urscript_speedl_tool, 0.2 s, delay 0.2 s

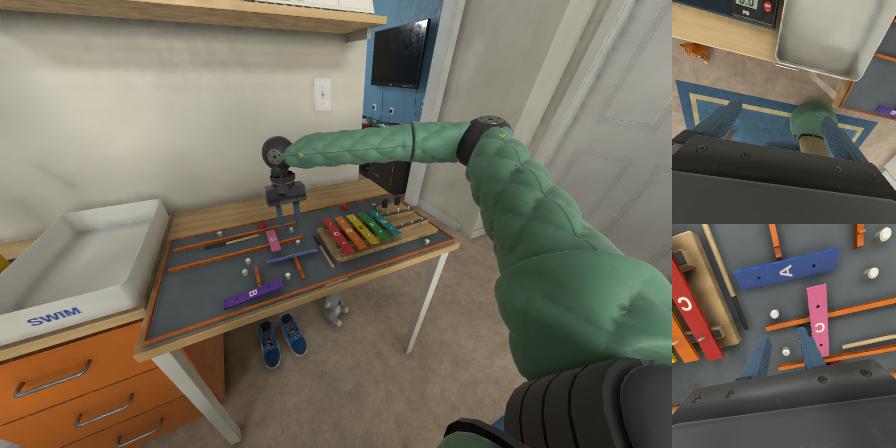R -141 388 578, 5 99 -10, -92 0 -40, 38. L -656 157 203, 0 100 0, 92 0 40, 110. Base. Head -24 34. Camera 1227, 0 56 83, 100 -1 0

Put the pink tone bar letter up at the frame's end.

speedl(in_tool([-0.019, 0.061, 0.029, 0.01, 0.01, 0.00]), a=5) # right
rq_move(167) # right
speedl(in_tool([0.000, 0.002, -0.001, 0.00, 0.00, 0.00]), a=5) # left
rq_move(0) # left
set_base([0.000, 0.000, 0.00])
set_head([0.00, 0.00])
